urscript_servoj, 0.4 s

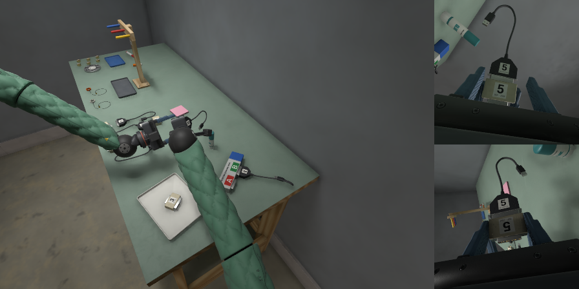R joints 59 -11 -77 86 -147 45 102, 624 569 182, 29 84 -46, 8 -50 -86, 59. L joints 48 97 -90 122 -71 -53 89, 608 605 165, 99 -2 12, -9 51 85, 74. Torso joints 743. Camera 415 -73 748, 35 61 -71, 88 -48 2
servoj([1.0279, -0.1965, -1.3506, 1.5060, -2.5590, 0.7924, 1.7814]) # right
rq_move(118) # right
servoj([0.8430, 1.6936, -1.5782, 2.1380, -1.2391, -0.9270, 1.5543]) # left
rq_move(84) # left
set_torso([0.743])

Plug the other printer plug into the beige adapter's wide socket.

servoj([1.0731, -0.1864, -1.4123, 1.5013, -2.5622, 0.7896, 1.6944]) # right
rq_move(140) # right
servoj([0.8502, 1.8374, -1.6699, 2.2526, -1.3291, -0.9806, 1.6098]) # left
